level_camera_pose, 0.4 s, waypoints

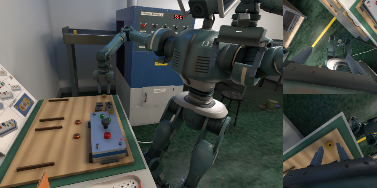R -199 389 900, 0 100 1, 100 0 -4, 43. L 289 111 501, 0 100 0, -70 0 71, 110. Base. Camera 444, 3 40 92, 100 -6 0
R450597475500600501600500496043 L572528375500600500430500571110 B500500500

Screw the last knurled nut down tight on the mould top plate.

R450603475500600500600500504043
